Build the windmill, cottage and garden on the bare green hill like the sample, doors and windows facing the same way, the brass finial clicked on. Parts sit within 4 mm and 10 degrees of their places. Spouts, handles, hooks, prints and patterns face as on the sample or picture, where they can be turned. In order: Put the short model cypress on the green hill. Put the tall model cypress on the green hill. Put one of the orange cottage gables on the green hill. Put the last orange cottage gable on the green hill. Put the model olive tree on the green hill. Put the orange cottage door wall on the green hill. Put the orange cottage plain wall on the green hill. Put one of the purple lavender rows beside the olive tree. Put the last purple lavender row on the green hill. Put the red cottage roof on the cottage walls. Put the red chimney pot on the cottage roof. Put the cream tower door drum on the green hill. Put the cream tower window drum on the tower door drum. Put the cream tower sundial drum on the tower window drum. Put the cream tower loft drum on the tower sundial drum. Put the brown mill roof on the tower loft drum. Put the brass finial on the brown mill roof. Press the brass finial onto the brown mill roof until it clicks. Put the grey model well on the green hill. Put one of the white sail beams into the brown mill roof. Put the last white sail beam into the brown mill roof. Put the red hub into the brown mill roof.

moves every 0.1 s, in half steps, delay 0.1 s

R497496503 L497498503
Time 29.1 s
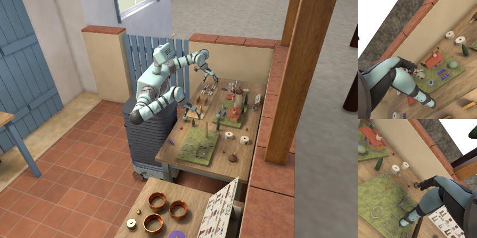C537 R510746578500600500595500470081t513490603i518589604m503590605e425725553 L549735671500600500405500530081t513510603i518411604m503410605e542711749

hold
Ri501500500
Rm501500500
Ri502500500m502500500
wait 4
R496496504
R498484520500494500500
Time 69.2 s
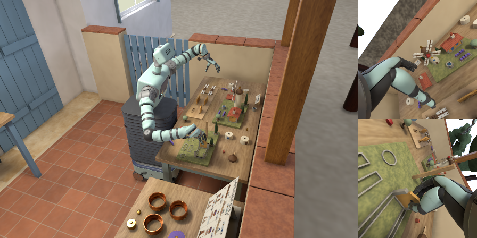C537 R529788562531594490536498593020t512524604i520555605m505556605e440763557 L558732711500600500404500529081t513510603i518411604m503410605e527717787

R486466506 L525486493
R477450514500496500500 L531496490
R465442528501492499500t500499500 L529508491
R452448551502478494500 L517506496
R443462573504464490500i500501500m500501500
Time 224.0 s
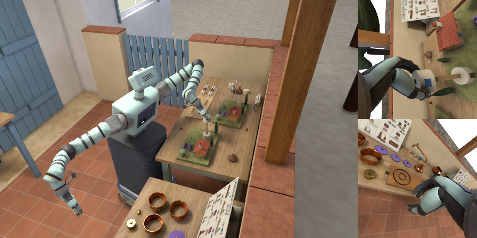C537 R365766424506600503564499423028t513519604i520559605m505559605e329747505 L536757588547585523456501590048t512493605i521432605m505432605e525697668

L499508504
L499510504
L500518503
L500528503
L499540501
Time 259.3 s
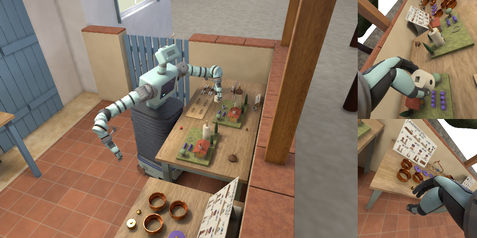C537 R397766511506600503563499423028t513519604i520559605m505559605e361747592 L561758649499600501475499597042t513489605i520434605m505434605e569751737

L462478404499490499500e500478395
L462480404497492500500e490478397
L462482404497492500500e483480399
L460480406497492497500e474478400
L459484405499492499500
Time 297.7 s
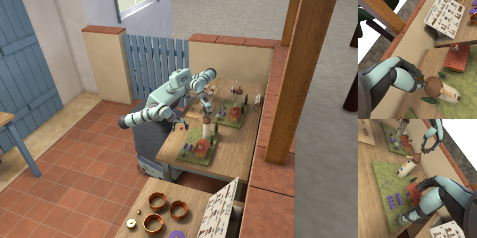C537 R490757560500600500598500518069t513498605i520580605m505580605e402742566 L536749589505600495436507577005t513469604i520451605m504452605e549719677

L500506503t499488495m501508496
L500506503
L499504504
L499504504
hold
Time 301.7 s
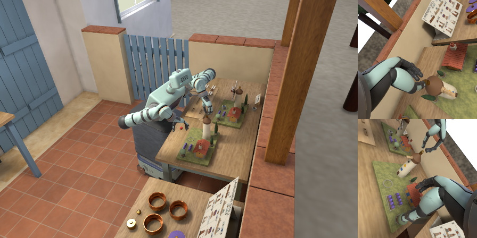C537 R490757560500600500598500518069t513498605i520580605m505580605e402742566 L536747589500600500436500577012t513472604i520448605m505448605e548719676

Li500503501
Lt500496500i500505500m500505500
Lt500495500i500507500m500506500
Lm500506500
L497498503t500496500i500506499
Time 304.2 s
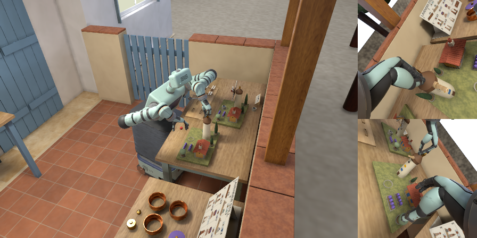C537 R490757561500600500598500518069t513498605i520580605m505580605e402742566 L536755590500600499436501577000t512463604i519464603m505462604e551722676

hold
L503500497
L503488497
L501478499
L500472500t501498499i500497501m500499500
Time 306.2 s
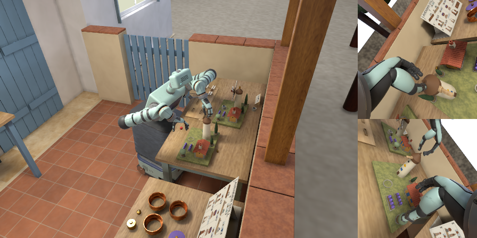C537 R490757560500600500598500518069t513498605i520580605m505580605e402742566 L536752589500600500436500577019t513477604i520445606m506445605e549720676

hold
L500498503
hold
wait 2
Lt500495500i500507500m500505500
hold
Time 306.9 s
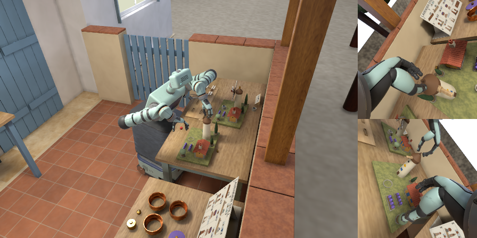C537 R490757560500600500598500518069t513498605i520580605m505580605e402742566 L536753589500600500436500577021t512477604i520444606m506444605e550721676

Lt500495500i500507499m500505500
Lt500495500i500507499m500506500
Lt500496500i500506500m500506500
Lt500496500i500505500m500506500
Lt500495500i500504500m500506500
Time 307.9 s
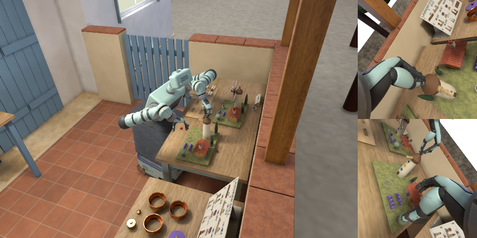C537 R490757560500600500598500518069t513498605i520580605m505580605e402742566 L536752589500600500436500577000t513465605i520458605m505457605e549721676

Lt501493498i499503499m500504499
Lt501492498i499504499m500503499
Lt501492497i499505498m499504498
L499498504t500495498m499503499
L500500503
L500502503t500494498i499503499m500502499
L499504504t500497499m500502499
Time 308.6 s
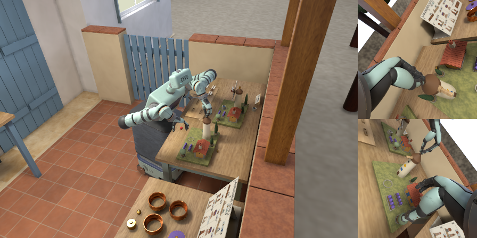C537 R490757560500600500598500518069t513498605i520580605m505580605e402742566 L536752589500600500436500577000t513465604i520460605m505460605e550721676

Lt500498500i499501500m500500499
Lt500505500i501494501m501493500
Lt499512500i502485502m500486501
Lt500514500i502484501m500484501
Li502482500m500485501
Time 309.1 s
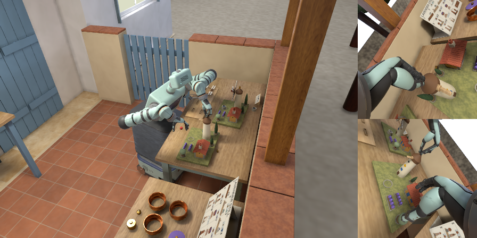C537 R490757560500600500598500518069t513498605i520580605m505580605e402742566 L536753589500600500436500577000t512468604i520458606m505455604e550721676

Lt500505500i499487499m500493500
Li499496498m500498500
Lm500501500
Li499503499
hold
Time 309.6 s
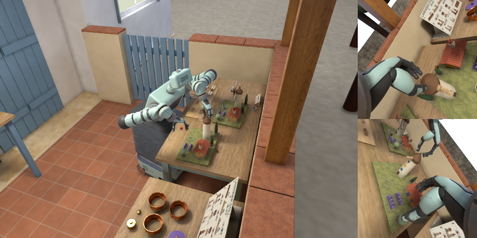C537 R490757560500600500598500518069t513498605i520580605m505580605e402742566 L536753589500600500436500577023t512478604i520443605m505443605e550721676

hold
L500484503t501498500i500499500m500501500
L500472503t501489497i500504499m500505498
L497470503t500497500i500503500m500503500
L497474503t501485495i499507498m500507497
Lt500503501i500499501m500500501
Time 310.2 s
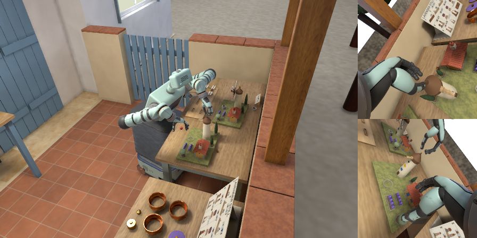C537 R490757560500600500598500518069t513498605i520580605m505580605e402742566 L536748589500600500436500577014t513473603i520446605m505446604e548720676

L499494504t501496499i500502500m500502500
Lt502486495i499507498m500507498
Lt500501502i500502501m500503501
Lt499503502i501501501m500502501
Lt498506504i501500502m500501502
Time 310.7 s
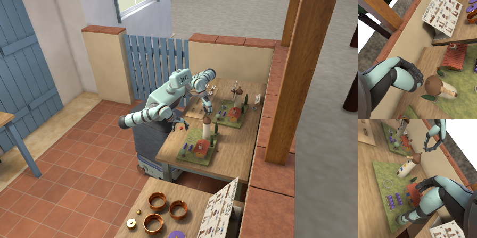C537 R490757560500600500598500518069t513498605i520580605m505580605e402742566 L536747589500600500436500577000t514464602i519450605m505452604e548719676

Lt499500502i500504501m500504501
Li500505500m500504500
Lt500495500i500507500m500505500
Lt501487495i499508497m500506497
Lt504468482i496517492m498515491
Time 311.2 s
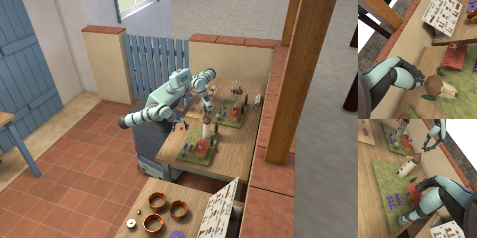C537 R490757560500600500598500518069t513498605i520580605m505580605e402742566 L536747589500600500436500577000t513465605i520455606m505456605e548719676

L500502503t508456464i493524485m497523483
L500508503t507462471i494521488m497520487
L499510504t505470479i496517491m497516490
L499510504t503478485i497510495m498512493
L500512503t502484490i499507497m499508496
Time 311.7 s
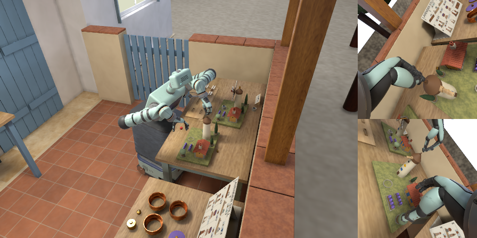C537 R490757560500600500598500518069t513498605i520580605m505580605e402742566 L536750589500600500436500577000t513457602i519460604m505459604e549720676

L500512503t500492494i500503499m498504498
L499514504t499499498i501499501m498500501
L499514504t498504500i500496502m498498502
L500516503t499501500i500499501m500499501
L501522501
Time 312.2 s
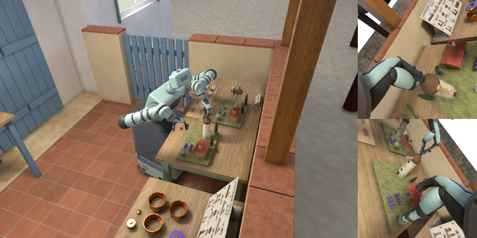C537 R490757560500600500598500518069t513498605i520580605m505580605e402742566 L536752589500600499436501577000t513457600i522457606m504458605e550721676

Lt498503501
Lm500501499
L503520497
hold
hold
L504524498m501502500e503504497
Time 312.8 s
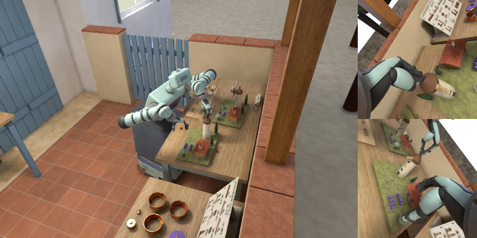C537 R490757561500600500598500518069t513498605i520580605m505580605e402742566 L535753590500600499436501577000t513456598i522457606m503458605e550722676

L504528498
Lm501502499
hold
Lt499505504
Lt499504504i499502499
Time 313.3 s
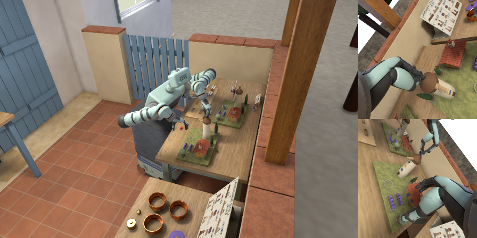C537 R490757561500600500598500518069t513498605i520580605m505580605e402741566 L535753590501600499436501577000t513455597i522457606m504458605e550721676

L505524497i498502499
L505514497t499504505m500502499
L504504496i498502499
L503494497t499503504
L503484500i499503499
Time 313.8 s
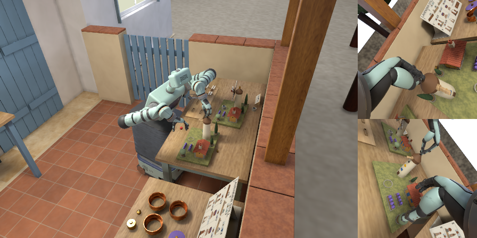C537 R490757560500600500598500518069t513498605i520580605m505580605e402741566 L536752589500600499436500577000t513456600i521457606m504458605e550721676

L501476501t500501502i498504499
L498472506t500502501i499503499
L496480507t499507501i499500499m501499499
Lt499514502i501494500m500494500
Lt498519503i501491500m501490500
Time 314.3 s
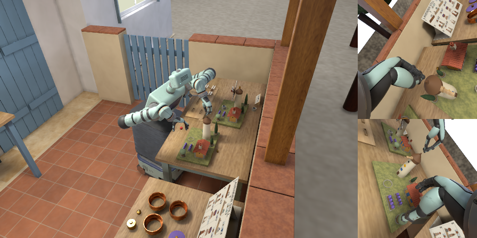C537 R490757560500600500598500518069t513498605i520580605m505580605e402741566 L536748589500600500436500577000t514456600i521455606m505457605e548719676

Lt498519504i501492501m500490501
Li499495500
hold
hold
L500500503t501502501i500498500m500498500
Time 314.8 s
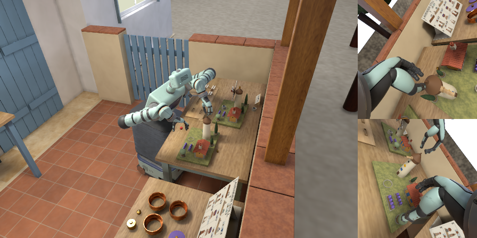C537 R490757560500600500598500518069t513498605i520580605m505580605e401741566 L536748589500600500436500577016t512475604i521446606m505447606e548719676

L500508503i499499500
L500516503t501502500i499498499m501498499
L501518501
L500516500t500501500
Li500499500m500499500
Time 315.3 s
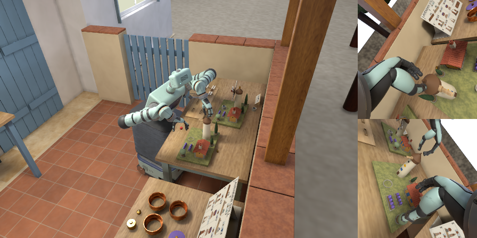C537 R490757560500600500598500518069t513498605i520580605m505580605e402741566 L536752589500600500436500577020t513477604i520445605m506445605e549720676

L499500504
L499498504
hold
Lt500497500i500502500m500502500
Lt500495500i500504500m500504500
Lt500495500m500504500
Lt500495500i500504500m500504500
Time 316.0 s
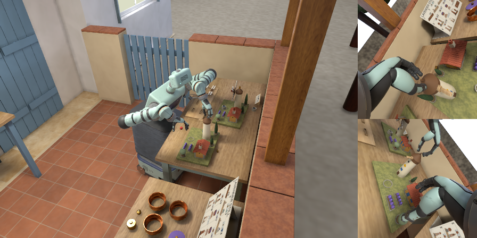C537 R490757560500600500598500518069t513498605i520580605m505580605e401741566 L536753589500600500436500577018t513475605i520446605m506446605e549720676

Lt500495500i500504500m500504500
Lt500496500i500504500m500504500
Lt500495500i500504500m500505500
Lt500495500i500504500m500505500
Lt500495500i500504500m500505500
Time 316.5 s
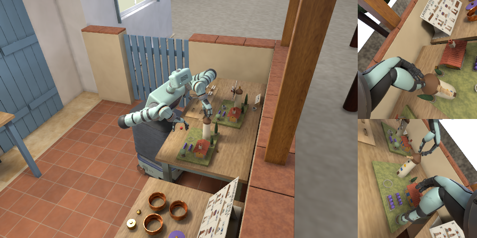C537 R490757560500600500598500518069t513498605i520580605m505580605e401741566 L536753589500600500436500577005t513469605i520451605m506452605e549720676

Lt500496500i500505500m500505500
Lt500499500m500502500
L500494503t500496498i500501499m500501499
L500492503t501492496i499502498m499502498
Lt501492497
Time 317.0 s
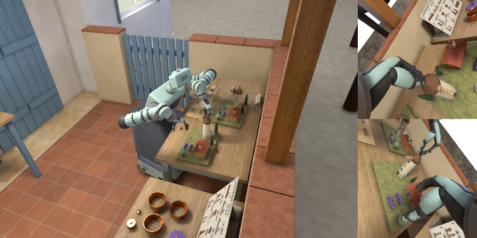C537 R490757560500600500598500518069t513498605i520580605m505580605e402741566 L536752589500600500436500577000t513465605i520456605m506457605e549720676

Lt500497499i499500500m500501500
Lt500497499
Lt500496499i500501500m500502499
hold
L499500504t500498499m500501499
hold
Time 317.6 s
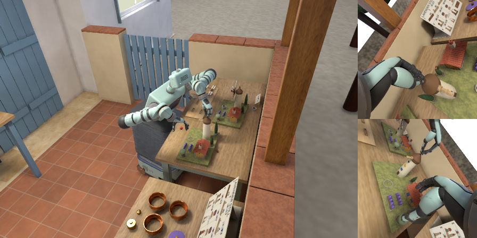C537 R490757560500600500598500518069t513498605i520580605m505580605e402741566 L536752589500600500436500577000t513462604i520456605m505457605e549720676

L500502503t500496498m500502499
L499504501t500498500m500501500
Lt499503500i500497500m500498500
Lt500511502i501491501m500490501
Lt500516501i500487501m500486501
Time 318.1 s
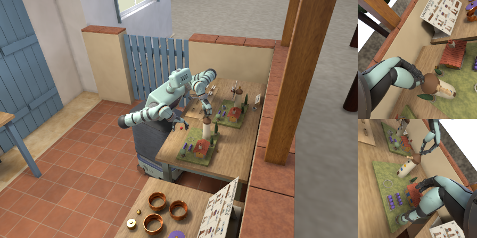C537 R490757560500600500598500518069t513498605i520580605m505580605e402741566 L536753589500600500436500577000t513463603i520455604m505457604e549720676

Lt500514501i501488501m500486502
L500496503i500493500
Li500498500m500497500
hold
hold
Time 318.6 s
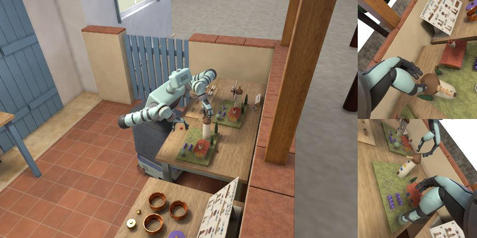C537 R490757560500600500598500518069t513498605i520580605m505580605e401741566 L536753589500600500436500577023t513478605i520443605m505443605e550720676

hold
L499484504t500499500i500501500m500501500
L499470504t500497500i500503500m500503500
L497470503t500494499i500503499m500502499
L499476504t501485496i499507498m500506498
L499486504t500497499i500502500m500501500
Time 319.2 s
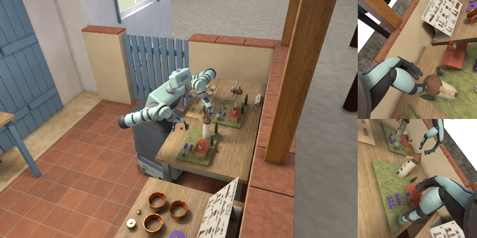C537 R490757560500600500598500518069t513498605i520580605m505580605e401741566 L536749589500600500436500577019t513476604i520445605m505445605e548719676

Lt501492497i499505499m500504499
Lt499507502i500497501m500499501
Lt499504502i500500501m500501501
Lt499502502i501502501m500503501
Lt500498501
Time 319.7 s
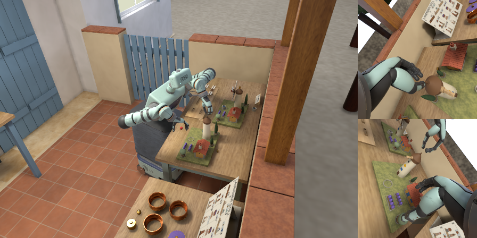C537 R490757560500600500598500518069t513498605i520580605m505580605e402741566 L536747589500600500436500577012t513472604i520448605m505447605e548718676

Lt500496500i500506500m500505500
Lt500495500i500506500m500505500
Lt500495500i500506500m500505500
Lt500496500i500505499m500505500
Lt500497500m500502500
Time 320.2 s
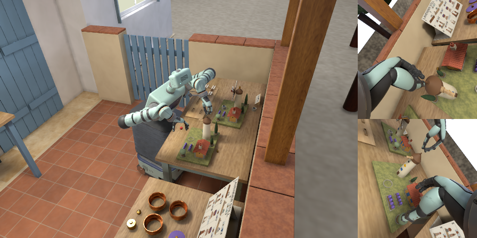C537 R490757560500600500598500518069t513498605i520580605m505580605e402741566 L536747589500600500436500577000t513467605i520455606m505454605e548718676

Lt501486495i498508497m500506497
L499502504t504469481i495516492m499515490
L499508504t506463474i493520489m498518487
L500510503t505472483i495515493m499513492
L500510503t503482490i497510495m500509495
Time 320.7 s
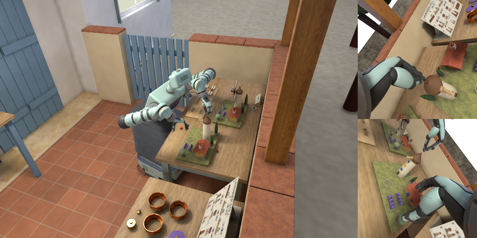C537 R490757560500600500598500518069t513498605i520580605m505580605e402741566 L536748589500600500436500577000t512458602i520460604m505459603e548719676

L499512504t501490495i499506498m500505498
L499514504t501498498i501502499m500501500
L500514503t500504500i503499500m501498501
L499514501m500498501
L499516501
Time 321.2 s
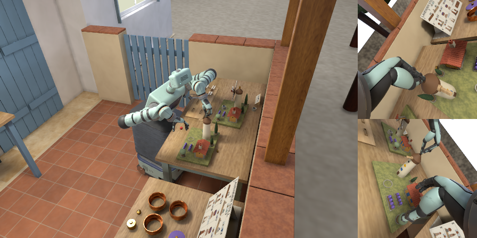C537 R490757560500600500598500518069t513498605i520580605m505580605e401741566 L536752589500600500436500577000t512460602i521461605m504459604e550720676

L500514503m500499501
L500512503t501495498i501500500m500501500
Lt501494498i500501500
Lt501493498m500502499
Lt501491498i499502500
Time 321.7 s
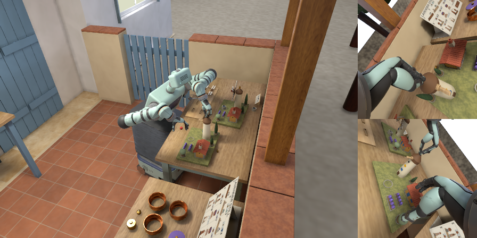C537 R490757560500600500598500518069t513498605i520580605m505580605e402741566 L536754589500600499436501577000t512463602i520462604m504459604e550721676

L500514500t502490497i498503499m501503498
L500518500t502489496
L500522500t502488496i497504498m501504498
Lt502487495
L501524501t503486494i498506497m500505497
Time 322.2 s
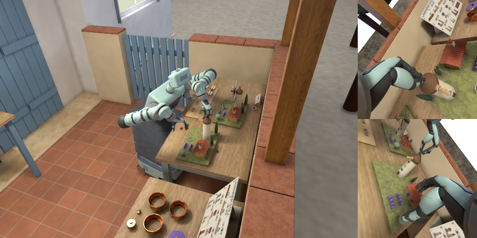C537 R490757560500600500598500518069t513498605i520580605m505580605e402741566 L536754589500600499436501577000t512463603i519461604m505459604e550721676

Lt503485494
Lt503484493i498506497
L499522499t502483492m499506496
L499512499t502481491i497506497m498507496
L500500500t503480491i497507497
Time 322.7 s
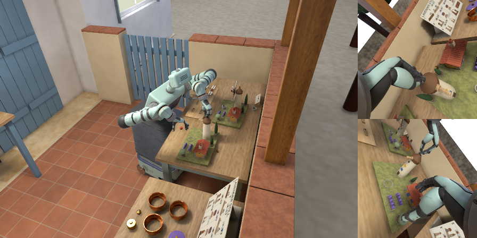C537 R490757560500600500598500518069t513498605i520580605m505580605e402741566 L536754589500600499436501577000t513463603i520463604m506460603e550721676

L500488500t503479490m499507496
L500474500m501507496
L497468503t503482490i495508496
L498470506
L500480506t502492496i497504498m501500500
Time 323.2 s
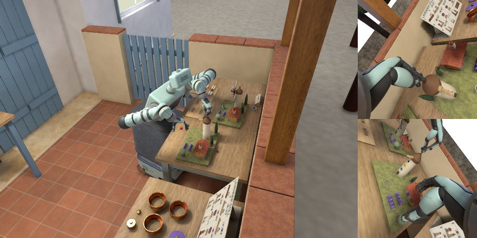C537 R490757560500600500598500518069t513498605i520580605m505580605e402741566 L536749589500600500436500577000t512454600i521463604m504465601e549720676

L499492504t501507502i499493501m501491503
Lt500519504i500484503m501483505
Lt499520504i501485502m501482505
Lt499520504i502488502
Lt498518504
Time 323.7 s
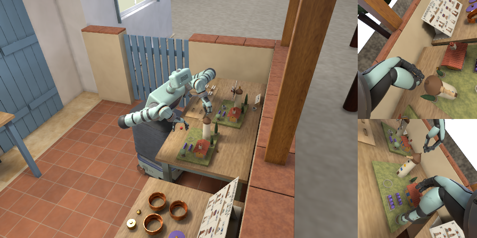C537 R490757560500600500598500518069t513498605i520580605m505580605e402741566 L536748589500600500436500577000t514463602i521450606m505456602e548719676

Li499498500
hold
Lt500501501i498500499
L500500503t501502501i499499499m500498500
L500508503
L500514503i500498500m500498500
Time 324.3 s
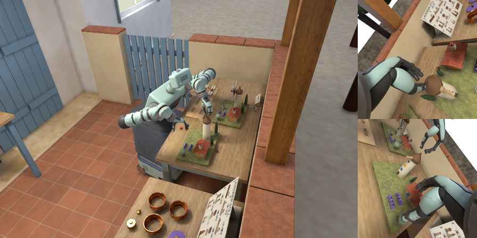C537 R490757560500600500598500518069t513498605i520580605m505580605e401741566 L536748589500600500436500577016t512475605i520447605m505447605e548719676

L500516503t500502500i500498500m500498500
L500516503
L500510503
hold
hold
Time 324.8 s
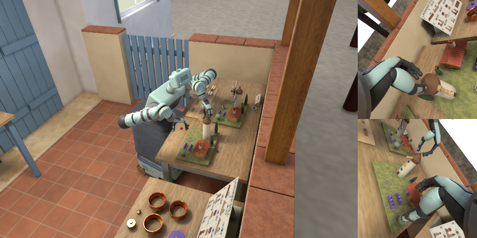C537 R490757560500600500598500518069t513498605i520580605m505580605e402741566 L536753589500600500436500577021t513478605i520444605m505444605e550720676

Lt500496500i500502500m500502500
Lt500493500i500505500m500505500
Lm500505500
Lt500494500i500505500m500505500
Lt500494500i500505500m500505500
Lt500494500i500505500m500505500
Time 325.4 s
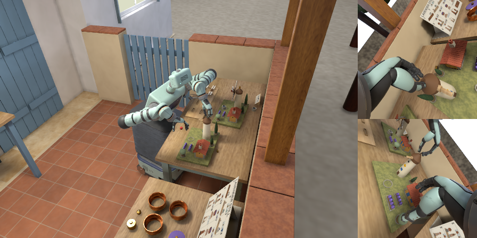C537 R490757560500600500598500518069t513498605i520580605m505580605e401741566 L536753589500600500436500577010t513471605i520449605m505449605e550720676

Lt500494500i500505500m500506500
Li500505500m500506500
Lt500497499i500502500m500501500
L499494501t500494497i499502498m500501498
L499492501t501490496i499503498m500502498
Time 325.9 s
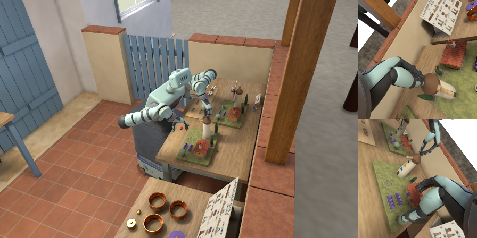C537 R490757560500600500598500518069t513498605i520580605m505580605e401741566 L536753589500600500436500577000t513465605i520455606m505456606e550720676

Lt501490496i499504498m500503498
Lt501496499i500501500m500501500
Lt500497499
Lt501496498i499502499m500502499
Lt501494498i499504499
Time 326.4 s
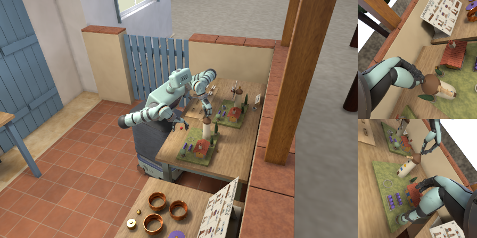C537 R490757560500600500598500518069t513498605i520580605m505580605e402741566 L536752589500600500436500577000t513461603i520456605m505456605e549720676

Lt501493497m499504498
L499500504i499505498
L499504504t501493497
L500504503
Lt501498499i499501499m500499499
L501502501t500509501i500494500m501492500
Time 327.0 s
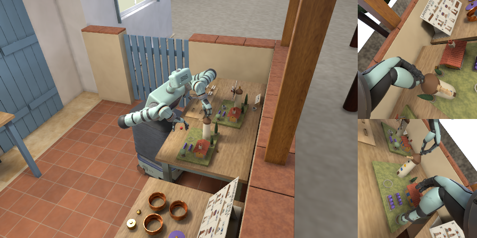C537 R490757560500600500598500518069t513498605i520580605m505580605e402741566 L536752589500600500436500577000t513460603i520456605m505457604e549720676

Lt500517501i501489500m501487501
Lt499518502i500488501m501488502
Lt499514501m500492501
Lt500506500m500497500
Lt500502500i500499500
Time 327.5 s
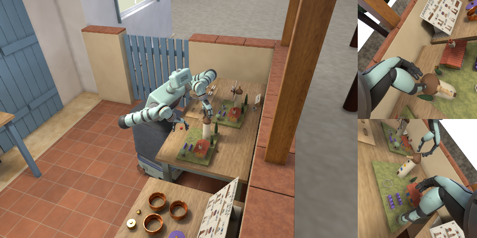C537 R490757560500600501598500518069t513498605i520580605m505580605e402741566 L536753589500600500436500577021t513477604i520444606m506444605e550721676

hold
hold
hold
R517482502499502501500m500499500 L499482504
R537470501499504501500t500506501i500497501m500497500 L500466506
R554484500499506501500t500503500i500498500m500498500 L503450511500502500500
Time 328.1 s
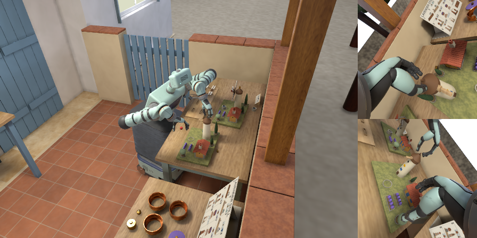C537 R492756560500600500599500517069t513498605i520580605m505580605e404741564 L536751589500600500436500577024t513479604i520443606m505443605e549720676

R564504501500508503500t500504500i500498500m500498500 L507440522500504500500
R561514501500508503500t500498499i500501499m500498500 L517452553500508500500
R555518501499508501500t500502500i500497500m500495500 L530472580500512500500
R553520504499508501500t500503500i500496500 L535490593500516500500
R550520501499506501500i500495500m501495500 L534504597500518500500
